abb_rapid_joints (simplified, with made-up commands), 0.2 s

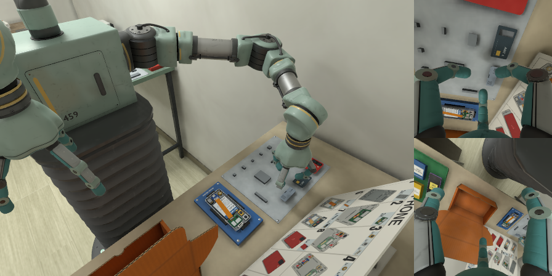R joints 151 27 -126 131 -66 71 145, 312 -119 299, 0 0 -100, 0 100 0, 142, tips 0 -82 147, 71 41 147, -71 41 147. L joints 80 56 -91 93 -128 99 48, 502 370 47, -1 3 -100, 75 66 1, 47, tips 0 32 133, 27 -16 133, -28 -16 133. Torso joints 399. Base. Camera 684 -86 608, -57 48 -66, 67 75 -4
T_ROB_R: MoveAbsJ [150.6,26.5,-125.9,131.4,-65.8,70.9,145.3], v10, fine, tool0;
T_ROB_R: g_MoveTo 142.1;
T_ROB_R: Set_thumb [0.0,-81.8,146.7];
T_ROB_R: Set_index [70.7,40.8,146.7];
T_ROB_R: Set_middle [-70.7,40.8,146.7];
T_ROB_L: MoveAbsJ [80.2,56.3,-90.9,93.0,-127.5,99.4,48.2], v10, fine, tool0;
T_ROB_L: g_MoveTo 47.4;
T_ROB_L: Set_thumb [0.0,31.6,133.0];
T_ROB_L: Set_index [27.4,-15.8,132.6];
T_ROB_L: Set_middle [-27.8,-15.8,132.7];
Set_torso [399.0];
Set_base [0.0,0.0,0.0];

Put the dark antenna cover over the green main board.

T_ROB_L: MoveAbsJ [79.2,56.1,-91.4,82.6,-123.4,94.2,30.0], v300, fine, tool0;
T_ROB_L: g_MoveTo 48.0;
T_ROB_L: Set_thumb [0.0,32.0,133.2];
T_ROB_L: Set_index [27.5,-15.9,132.5];
T_ROB_L: Set_middle [-28.0,-15.7,132.6];
